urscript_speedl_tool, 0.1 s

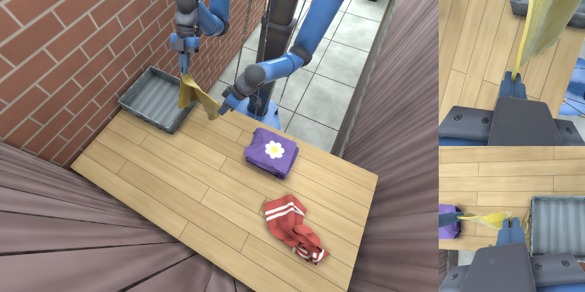R -157 599 600, -16 84 -51, -95 1 32, 4. L -11 718 489, -50 86 -3, 37 24 90, 3. Base. Camera 977, -3 91 41, 100 3 0

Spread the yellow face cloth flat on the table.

speedl(in_tool([-0.097, -0.026, 0.021, -0.14, -0.06, 0.07]), a=5) # right
rq_move(255) # right
speedl(in_tool([-0.035, 0.073, -0.070, 0.01, -0.33, 0.09]), a=5) # left
rq_move(254) # left
set_base([0.000, 0.000, 0.00])
